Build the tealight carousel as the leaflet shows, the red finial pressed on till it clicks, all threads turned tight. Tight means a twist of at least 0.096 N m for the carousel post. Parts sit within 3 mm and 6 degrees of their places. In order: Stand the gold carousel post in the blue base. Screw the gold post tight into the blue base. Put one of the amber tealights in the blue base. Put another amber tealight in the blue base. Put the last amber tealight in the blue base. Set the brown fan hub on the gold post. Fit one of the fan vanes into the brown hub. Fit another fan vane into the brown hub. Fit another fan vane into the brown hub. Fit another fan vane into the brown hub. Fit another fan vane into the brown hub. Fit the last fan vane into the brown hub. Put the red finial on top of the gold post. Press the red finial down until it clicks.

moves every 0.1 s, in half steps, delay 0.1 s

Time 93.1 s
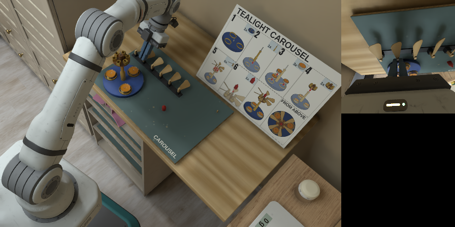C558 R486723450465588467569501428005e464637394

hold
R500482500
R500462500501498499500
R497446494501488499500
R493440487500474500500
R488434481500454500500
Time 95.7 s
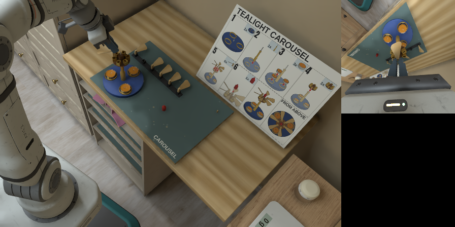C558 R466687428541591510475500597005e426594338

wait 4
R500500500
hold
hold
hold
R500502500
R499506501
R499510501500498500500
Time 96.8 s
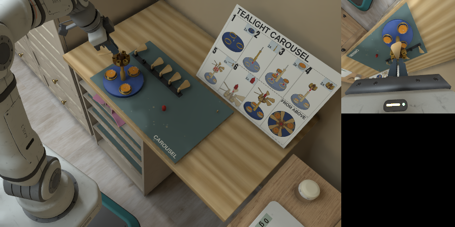C558 R466688428541591510476500597005e427594339

R499512501
R500512500
R500510500
R500510500
R500510500
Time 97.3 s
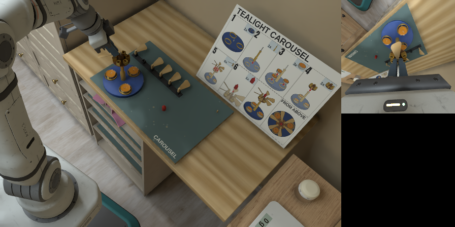C558 R466691428541591510475500597005e427595340

R500508500
hold
hold
R500502500500500500510
R500502500500500500506
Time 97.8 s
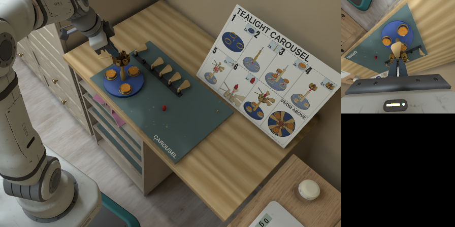C558 R466692428541591510475500597005e427595341

hold
hold
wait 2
R500492500
R500480500
R504468502500508500500
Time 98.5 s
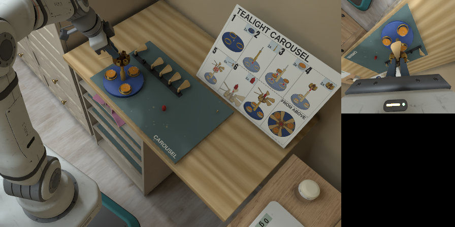C558 R466692428541591510475500597011e427595341

R511460503500524500500
R522466506500548500500
R534478509499572499500
R541494511499590499500
R541504511497596497500
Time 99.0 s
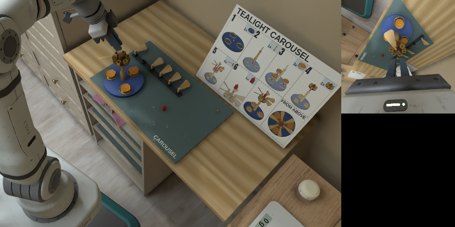C558 R471684429542590493515500599011e430597351

R541512511497598497500
R539518512497598497500
R536524515497598497500
R534526515497596497500
R534530515499594499500
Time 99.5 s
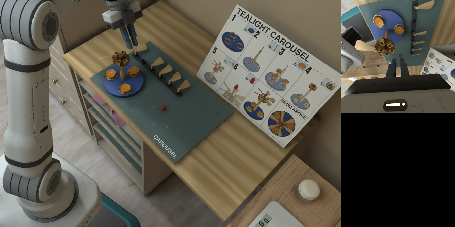C558 R480687432526589463581501558011e439606369

R532536516499594499500
R531542518497594500500
R531548521497592500500
R531554521497588500500
R529562522497582500500
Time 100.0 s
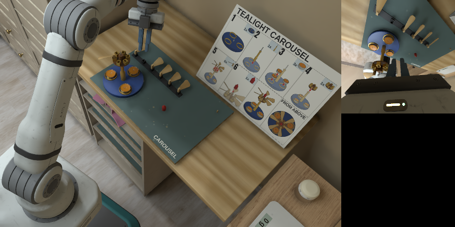C558 R490699438486588455595500469011e458623385

R523568519499570501500
R517568515500552500500
R511556509500532500500
R504542504500514500500
R501526501
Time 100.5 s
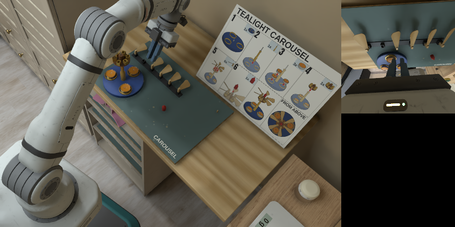C558 R494715442465588466570500428011e467632388

R500510500501500499500
hold
hold
R500498500500500500500
hold
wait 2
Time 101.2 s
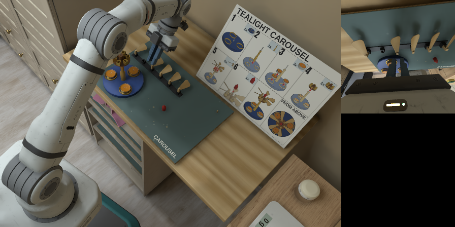C558 R494717442466588467569500428011e467632388

R500512500500500500504
R499524501
R499528501
R500522500
R500512497
hold
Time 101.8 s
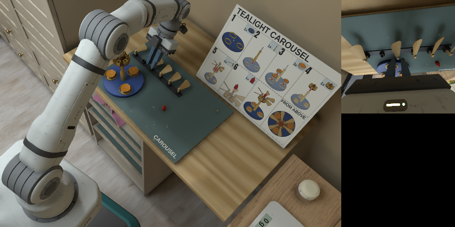C558 R494722442466588467569500428015e468634389

R500500500
hold
R500500500500500500485
hold
hold
hold
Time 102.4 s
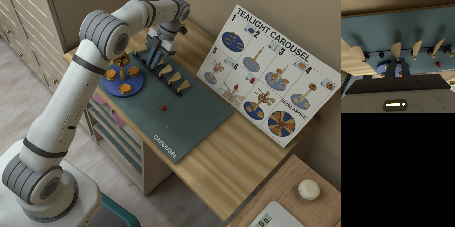C558 R494723442466588467569500428011e468634389

hold
hold
hold
hold
R501482501
R500460500
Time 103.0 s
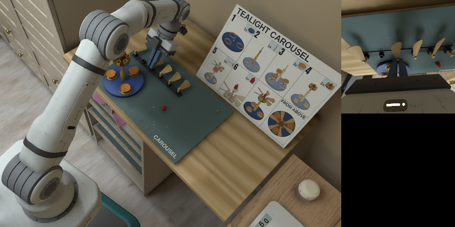C558 R494723442465588467569500428005e468634389

R499438499501496499500
R494424497500490500500
R485408492500476500500
R474402486501460499500
R462408481501442499500
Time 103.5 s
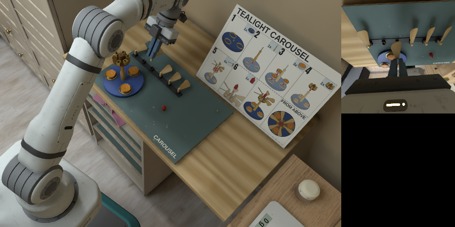C558 R493707441469588464575500434005e464628386

R455424479501430499500
R454444480501422499500
R451456477503418500500
R450470479503414500500
R448478480503414500500
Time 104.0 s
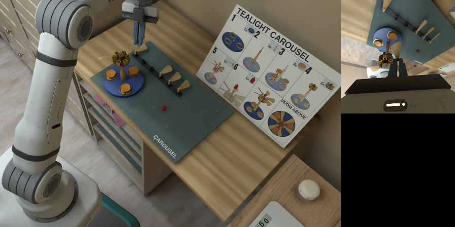C558 R482688436496589455600500491005e449615379

R450488482503416500500
R452496484504422502500
R461502488503434503500
R469506493501450501500
R482512495500470500500
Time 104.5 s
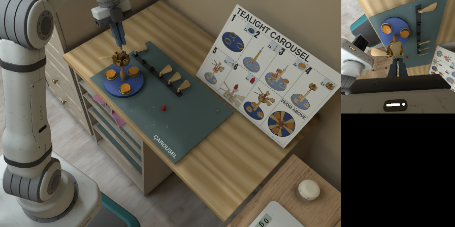C558 R469686431527590467578500562005e433603364

R490514498500486500500
hold
R500502500501498501500
hold
hold
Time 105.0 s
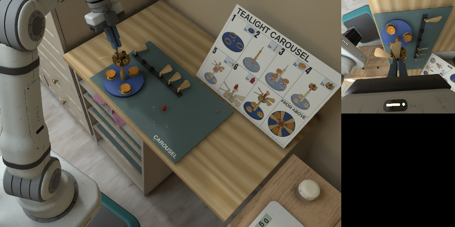C558 R467688431530591470571500570005e432602363

hold
hold
R500500500
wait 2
R500502500
R501506501500502500500
R503510500
R501512499
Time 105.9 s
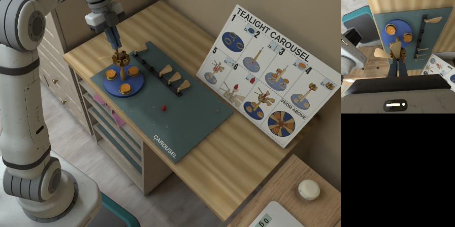C558 R467689431530591470571500570005e432602363

R499512499
R499510501
R500512500
R501510499
R500508500
